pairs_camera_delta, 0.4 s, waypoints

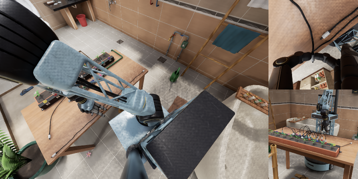R -360 201 782, 8 67 74, 100 -4 -7, 5, tips 0 -17 156, 30 102 174, 0 12 160, -30 98 176. Base. Camera 830, 0 -49 -87

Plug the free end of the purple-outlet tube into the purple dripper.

position x=+2 y=-35 z=-22 rotation rx=-0.5 ry=-0.9 rz=+4.5 grip=-5 thumb thumb_x=+0 thumb_y=+9 thumb_z=-5 index index_x=+0 index_y=+5 index_z=-3 middle middle_x=+0 middle_y=-17 middle_z=-9 ring ring_x=+0 ring_y=+0 ring_z=-1 | base forward=+0 left=+0 turn_left=+0.0
